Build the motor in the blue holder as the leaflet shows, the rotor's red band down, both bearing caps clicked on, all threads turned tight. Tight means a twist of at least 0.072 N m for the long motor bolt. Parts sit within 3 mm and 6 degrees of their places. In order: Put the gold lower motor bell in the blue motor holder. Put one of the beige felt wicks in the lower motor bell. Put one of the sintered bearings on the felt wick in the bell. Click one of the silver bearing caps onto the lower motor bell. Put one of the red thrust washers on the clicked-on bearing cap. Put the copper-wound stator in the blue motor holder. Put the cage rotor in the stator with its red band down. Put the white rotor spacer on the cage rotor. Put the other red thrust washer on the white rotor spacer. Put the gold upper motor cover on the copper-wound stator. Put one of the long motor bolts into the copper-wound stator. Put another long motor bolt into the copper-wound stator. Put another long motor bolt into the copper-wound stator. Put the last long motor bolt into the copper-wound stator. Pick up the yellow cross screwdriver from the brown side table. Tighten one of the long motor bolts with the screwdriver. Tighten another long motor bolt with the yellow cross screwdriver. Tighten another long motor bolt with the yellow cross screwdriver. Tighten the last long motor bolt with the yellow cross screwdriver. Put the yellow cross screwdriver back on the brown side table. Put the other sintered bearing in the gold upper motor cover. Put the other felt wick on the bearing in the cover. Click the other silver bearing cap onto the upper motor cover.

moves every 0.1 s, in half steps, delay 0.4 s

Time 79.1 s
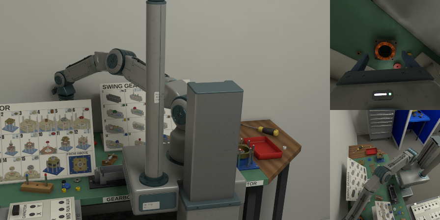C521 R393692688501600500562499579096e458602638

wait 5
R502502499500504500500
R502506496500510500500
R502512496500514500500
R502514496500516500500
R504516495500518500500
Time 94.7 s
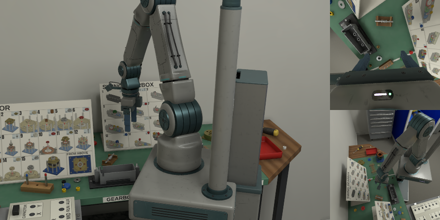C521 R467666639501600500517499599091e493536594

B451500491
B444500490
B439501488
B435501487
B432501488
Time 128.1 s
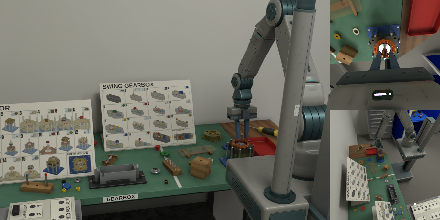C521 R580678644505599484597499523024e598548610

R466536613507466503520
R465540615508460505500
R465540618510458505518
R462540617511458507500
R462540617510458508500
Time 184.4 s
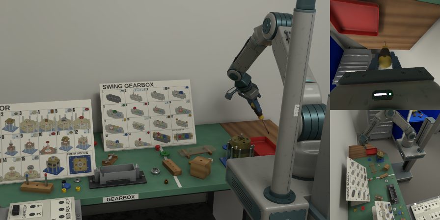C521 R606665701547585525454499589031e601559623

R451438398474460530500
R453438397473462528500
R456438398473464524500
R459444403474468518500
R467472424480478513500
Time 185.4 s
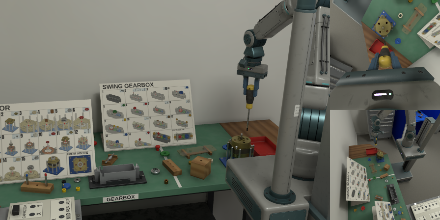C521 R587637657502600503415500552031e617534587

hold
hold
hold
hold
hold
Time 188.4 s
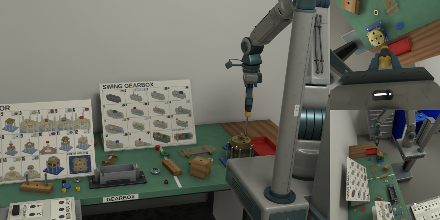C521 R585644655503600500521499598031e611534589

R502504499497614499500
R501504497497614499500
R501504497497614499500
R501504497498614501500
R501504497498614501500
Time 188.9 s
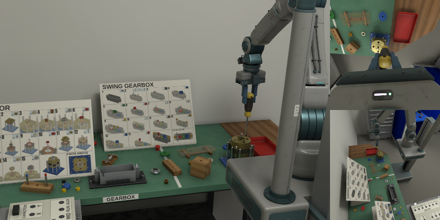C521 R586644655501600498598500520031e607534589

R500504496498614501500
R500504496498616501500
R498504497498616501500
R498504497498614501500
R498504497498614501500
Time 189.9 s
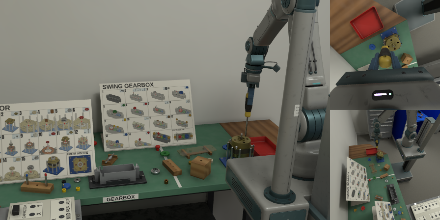C521 R587644655498600501477501403031e601533585

R497504499
hold
hold
hold
hold
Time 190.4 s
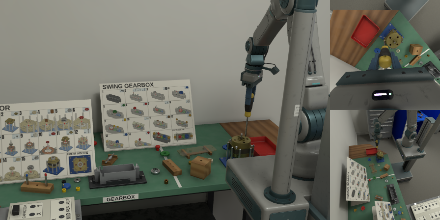C521 R587644654498600502449500414031e600533584

R499496498
R497490499499492503500
R498488501499452503500
R501494502500410500500
R501498502500390500500
R500500500498386501500
R500500500498384501500
R499500503501384502500
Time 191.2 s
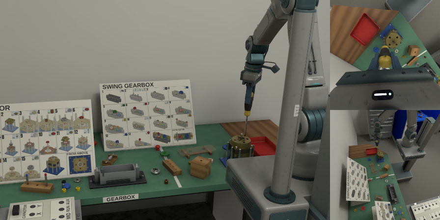C521 R586643654497600501462500408031e601533584

R499500503501384502500
R500500500500386500500
R500500500500386500500
R498498501500384500500
R500498500500384500500e518502506
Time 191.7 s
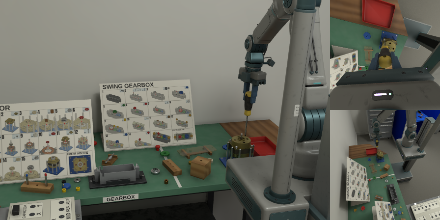C521 R586643655497600498561500421031e604533586

R499500498498384501500
R499500498499386503500
R497500499501386502500
R500498500500384500500
R500498500500384500500
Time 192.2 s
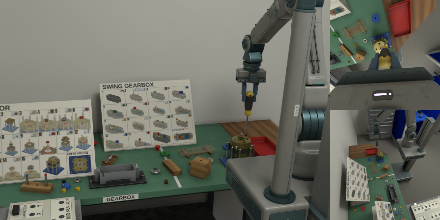C521 R586643655501600497599499516031e607534588

R500500500501386502500
R501500497501386502500
R501498497500384500500
R502498499500384500500
R500500500500384500500
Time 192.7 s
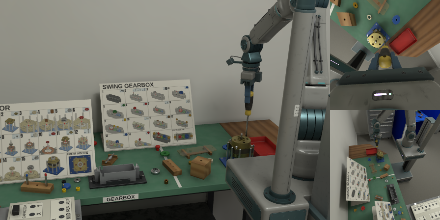C521 R586643655503600499523500597031e611534588

R501502497500392500500
R501508497500432500500
R500512500
R501510502
R500504500500500500500
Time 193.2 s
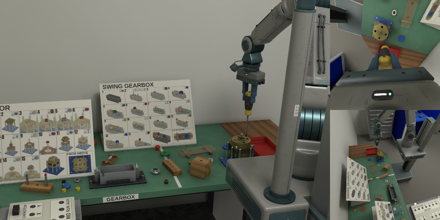C521 R586643655502600502433500575031e614534588

hold
hold
R501504502500548500500
R500504500500596500500
R498504501501616497500
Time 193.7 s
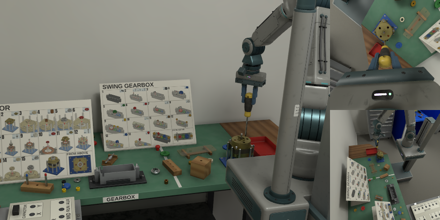C521 R586644654502600503414500551031e616534589

R498504501499618498500
R501504502499618498500
R503504501500618500500
R502504499499618498500
R500504500499618498500
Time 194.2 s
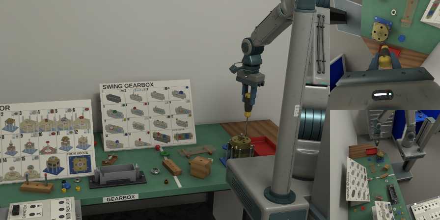C521 R585644654503600502453499588031e613534588

R503504501497618499500
R503504501497618499500
R502504499497620499500
R501504497497620499500
R502504496497618499500
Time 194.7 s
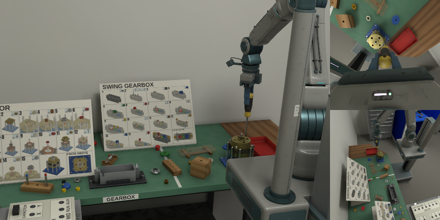C521 R585644655503600499555499583031e608534589

R502506496497618499500
R501506497497618499500
R500506496497618499500
R500506496498618501500
R500506496498618501500
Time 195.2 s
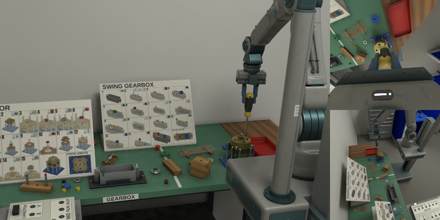C521 R586644655500600497600500491031e605534588

R500506496498618501500
R498506497498618501500
R498506497498618501500
R498504497498610501500e495498496
R498498497498570501500
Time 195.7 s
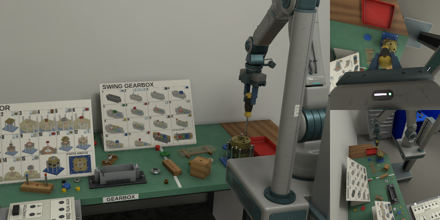C521 R587644655497600499539500408031e602534586

R499492498499520503500
R497490499499458503500
R498492501498410501500
R502498503500388500500
R500500504501384502500
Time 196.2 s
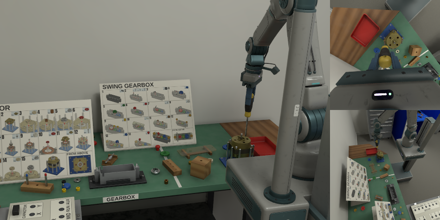C521 R587644654497600502450500414031e600533584

R500500500501382502500
R500500500500382500500
R498500501500384500500
R497500502500384500500
R498498501498382501500
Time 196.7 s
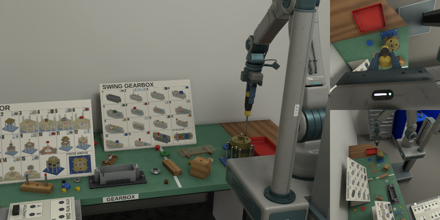C521 R586643655496600499532500405031e603533586

R500498500498382501500
R498500501501384502500
R497500499501384502500
R499500498500382500500
R499500498500382500500
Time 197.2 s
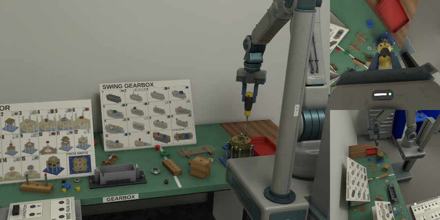C521 R586643655499600496597499474031e605534588

R499500498500384500500
R499498498501384502500
R501498497501382502500
R501498497500382500500
R499500498500384500500
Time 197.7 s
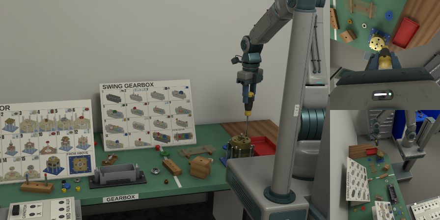C521 R585643655503600498559500581031e608534588

R499500498500384500500
R502500499500382500500
R503500498500390500500
R502506499499432503500
R500512500499476503500
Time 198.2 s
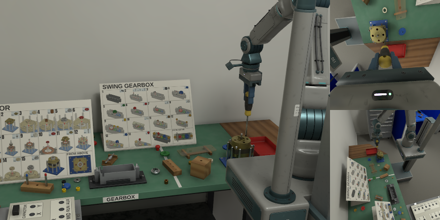C521 R585643654503600502467500594031e611534588

R500510500500496500500
hold
R500504500
hold
R500504500500508500500
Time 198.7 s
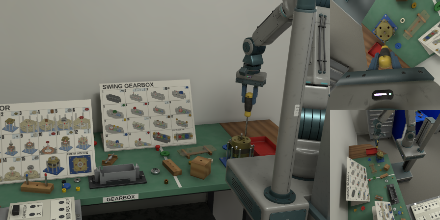C521 R586645654501600503412499547031e615534588

R500504500500548500500
R498504501500592500500
R499504503500616500500
R499506503499620498500
R501506502499620498500
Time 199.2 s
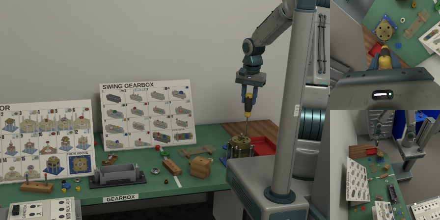C521 R586645654501600503414499552031e615534588

R501506502499620498500
R502506499499620498500
R502506499499620498500
R502506499499620498500
R502506499497620499500
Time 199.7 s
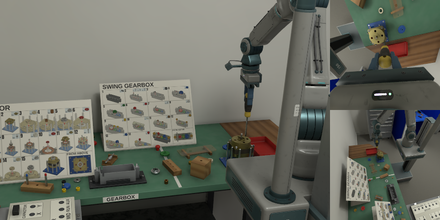C521 R585645655503600500512499599031e609534589

R502506499497620499500
R502506499497620499500
R502506499497620499500
R501506497498620501500
R502506496498620501500
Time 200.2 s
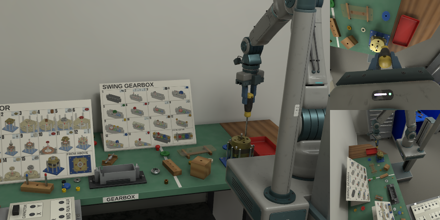C521 R586645655502600498594499535031e605534589

R501506497498620501500
R501506497498620501500
R498506497498620501500e495500496
R498506497498620501500
R498506497498620501500
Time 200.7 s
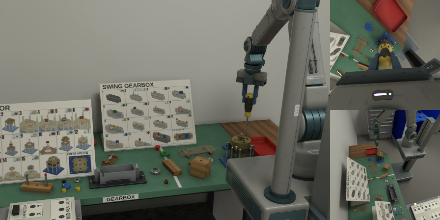C521 R586645655498600498581500442031e603534588

R498506497498620501500
R498504497498612501500
R499498498499572503500
R499492498499522503500
R498490501499458503500
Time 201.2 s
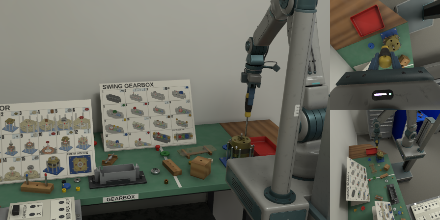C521 R587645655497600501486500401031e601534585

R498494501499410503500
R501498502500388500500
R501500502500384500500
R500500500500382500500
R499500503501382502500
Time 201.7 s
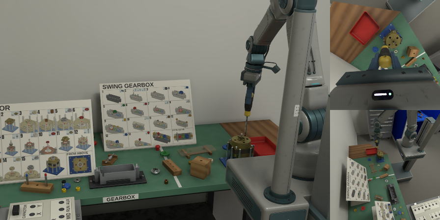C521 R586643655496600500477499403031e600533584

R499500503501382502500
R498500501500384500500
R498498501500384500500
R498498501500384500500
R499500498500382500500
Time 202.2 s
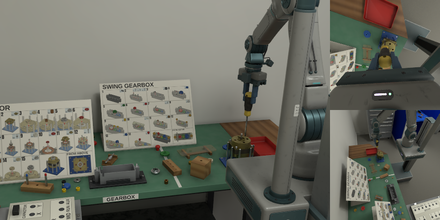C521 R586643655498600497576500435031e603534587

R499500498500382500500
R499500498498384501500
R499500498498384501500
R500500500501382502500
R499498498501382502500
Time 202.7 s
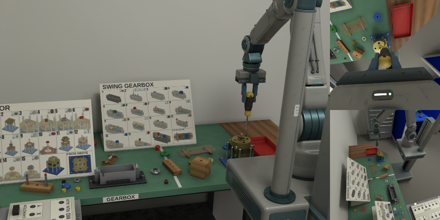C521 R586643655502600497593499537031e605534588

R499498498500384500500
R499498498500384500500
R502500499501382502500
R503500498501382502500
R501500497500384500500
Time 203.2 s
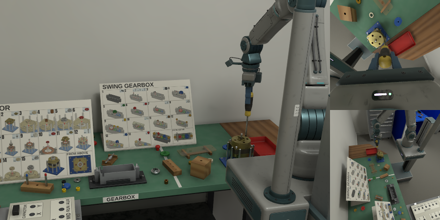C521 R585643655504600500522500598031e608534588

R499500498500392500500
R500506500500430500500
R502512499
R500510500
R500504500500500500500
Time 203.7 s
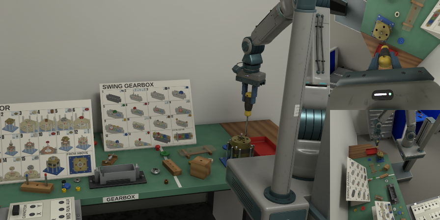C521 R585643654502600503419500558031e613533587

hold
hold
R500504500500548500500
R498506501500598500500
R498506501500618500500
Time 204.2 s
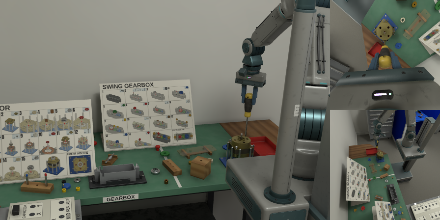C521 R586645654502600504412500548031e613534588

R499506503499620498500
R499506503499620498500
R501506502499620498500
R503506501499620498500
R503506501499620498500
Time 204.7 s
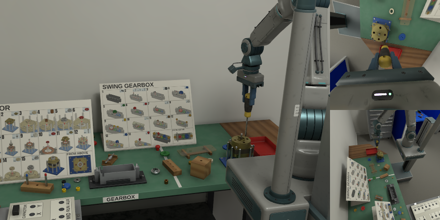C521 R585645654503600502460499592031e611534588

R503506501499620498500
R502506499499620498500
R502506499499620498500
R502506499497620499500
R502506499497620499500
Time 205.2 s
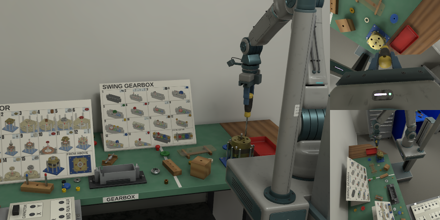C521 R585645655503600498563499578031e606534589

R502506496497620499500
R502506496498620501500
R502506496498620501500
R501506497497620499500
R498506497497620499500
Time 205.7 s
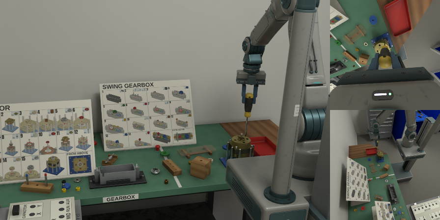C521 R586645656500600497598499480031e603535589

R498506497498622501500
R500506496498620501500
R498506497498620501500
R498504497498612501500
R498498497500572500500
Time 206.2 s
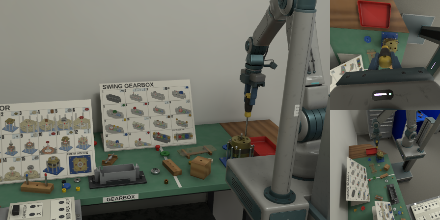C521 R587645655497600499527500404031e600534586

R497492499498520501500
R498490501498458501500
R501494502499410503500
R501498502501388502500
R501500502501384502500
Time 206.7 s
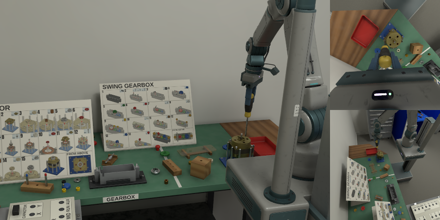C521 R586644654497600502446500416031e597533583

R499500503500382500500
R499500503500382500500
R498500501500384500500
R500500500500384500500
R498498501498382501500
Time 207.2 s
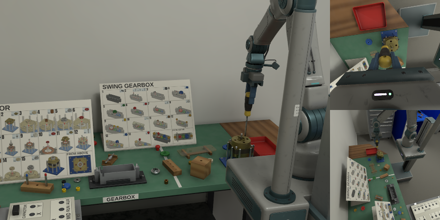C521 R586644655496600498529500404031e600534585

R498498501499382503500
R497500499501384502500
R499500498500384500500
R499500498500384500500
R497500499500382500500e520498502
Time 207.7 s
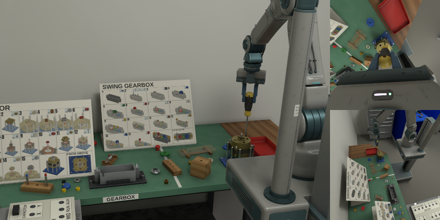C521 R586643655500600496598499482031e602534588

R499498498501382502500
R501498497499384503500
R501500497500384500500
R499500498500382500500
R499500498500382500500
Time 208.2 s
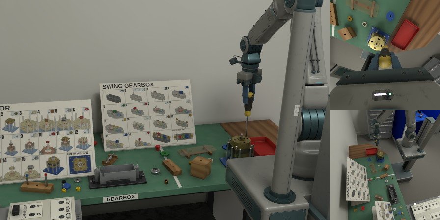C521 R585644655504600498562499579031e606534588

R502500499501384502500
R502498499501384502500
R502500499500390500500
R502506499500430500500
R499514498
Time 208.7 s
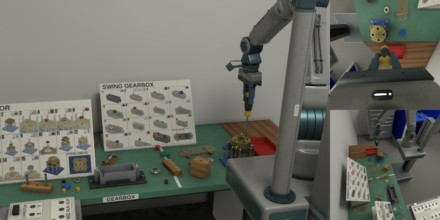C521 R585644654503600503450499587031e611533587

R499510498
R500504500500500500500
hold
hold
R500506500500550500500
